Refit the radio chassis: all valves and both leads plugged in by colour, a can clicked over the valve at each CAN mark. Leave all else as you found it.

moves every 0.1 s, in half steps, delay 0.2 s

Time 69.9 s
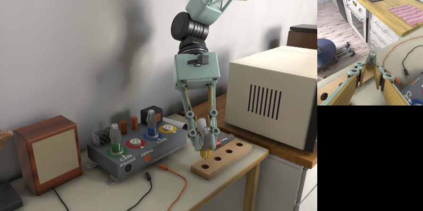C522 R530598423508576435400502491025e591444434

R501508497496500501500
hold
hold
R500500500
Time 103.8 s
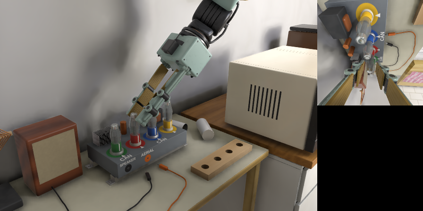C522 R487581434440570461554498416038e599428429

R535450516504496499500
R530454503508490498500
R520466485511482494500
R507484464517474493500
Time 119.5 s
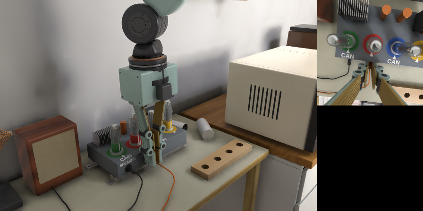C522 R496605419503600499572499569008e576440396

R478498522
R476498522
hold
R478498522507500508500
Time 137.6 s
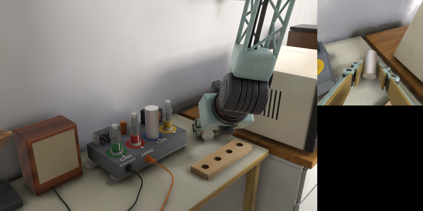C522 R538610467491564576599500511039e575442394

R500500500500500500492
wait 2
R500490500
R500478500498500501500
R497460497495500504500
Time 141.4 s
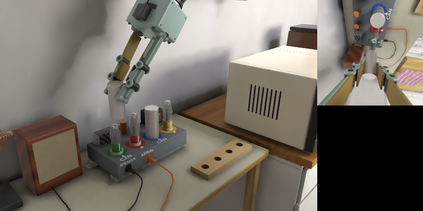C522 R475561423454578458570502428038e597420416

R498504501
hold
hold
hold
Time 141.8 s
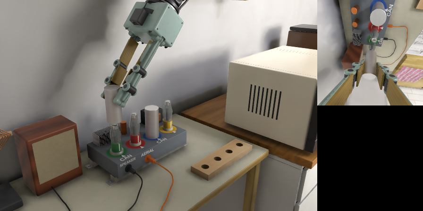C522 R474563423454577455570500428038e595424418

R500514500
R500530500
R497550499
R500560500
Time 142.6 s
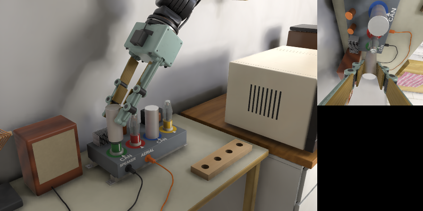C522 R474577422454577455570499428038e591432420

R500524500
R502518499
hold
R500504500
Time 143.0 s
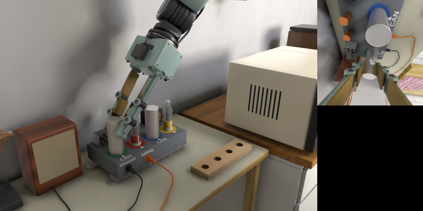C522 R474584423454577455569499428038e588437422

hold
hold
R500510500502500499500
R500518500
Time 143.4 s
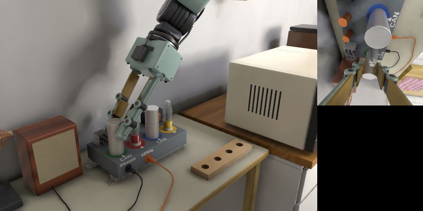C522 R474585423454577455569499428038e588437422

R500526500501500497500
R498530501503500495500
R500532500
hold
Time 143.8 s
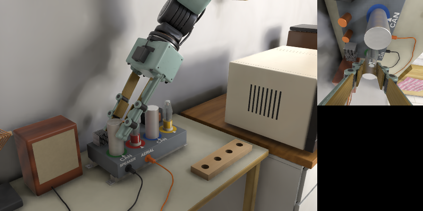C522 R474585422453576455569500428038e587438422

hold
R500524500
R498516501501500497500
R500506500
R498500501
R500498500
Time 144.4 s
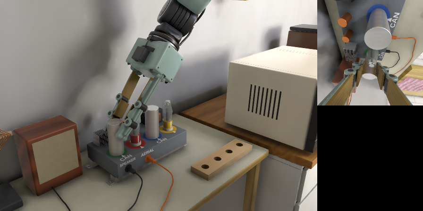C522 R474585422454576455570500428038e587438422

hold
hold
R500498500500500500515
hold
hold
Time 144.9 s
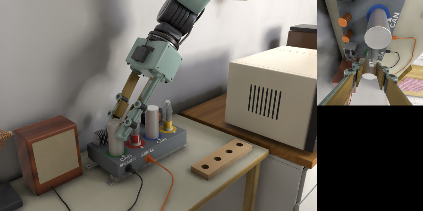C522 R474585422454577455570500428038e588437422

hold
hold
hold
hold
hold
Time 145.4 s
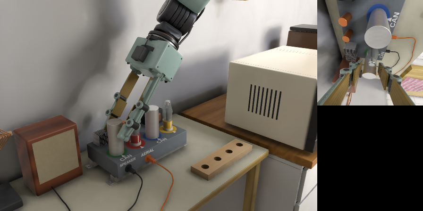C522 R474585422454577455570500428053e588437422

R504490505
R510478512
R519460521
R527448525
R532434528
R535424525
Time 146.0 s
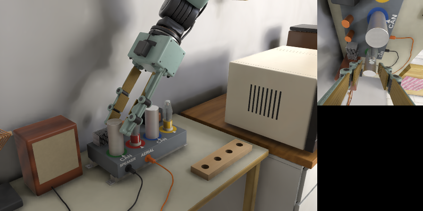C522 R476581425454577456569500428053e590434422

R534418521499500498500
R533414512499500498522
R530416503
R525426500
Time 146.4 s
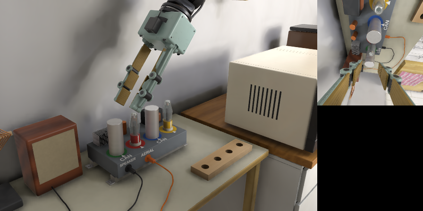C522 R483566430453576456569501428053e599423423

R517442501
R511462501
R506482498
hold
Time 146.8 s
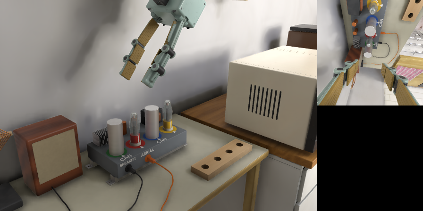C522 R488550430453577456569501427075e607412420

hold
hold
hold
hold
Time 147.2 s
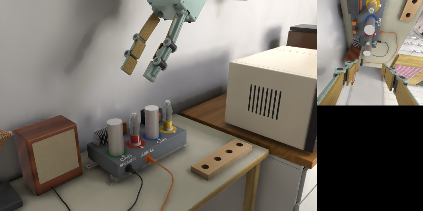C522 R489548430454577456569500428075e608410420

hold
hold
hold
hold
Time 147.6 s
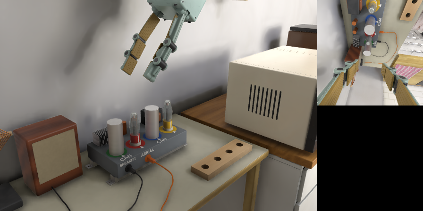C522 R489548430454577456569500428075e608411420

hold
hold
hold
hold
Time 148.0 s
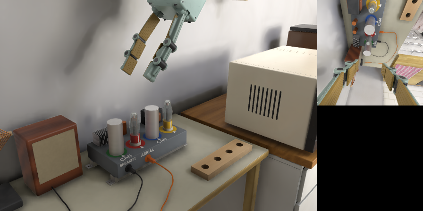C522 R489548430454577456569500428075e608411420

done
